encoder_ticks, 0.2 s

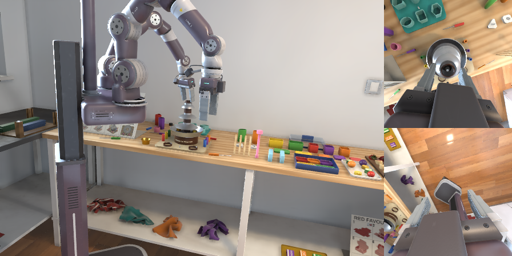R joints 46 -8 40 103 0 46 0, 277 -409 1136, 0 0 -100, -71 -70 0, 94. L joints 8 23 24 94 -7 25 17, 510 265 1072, 23 9 -97, 33 -94 0, 58. Torso joints 825. Base. Camera -193 -1256 1337, 42 87 -25, 90 -42 6
2568,1954,2498,3216,2051,2574,2045,94,2142,2312,2318,3117,1969,2333,2243,58,825,0,0,2048

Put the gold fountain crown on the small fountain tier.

2568,1954,2498,3216,2051,2574,2045,94,2148,2260,2313,3156,1959,2354,2214,58,825,0,0,2048
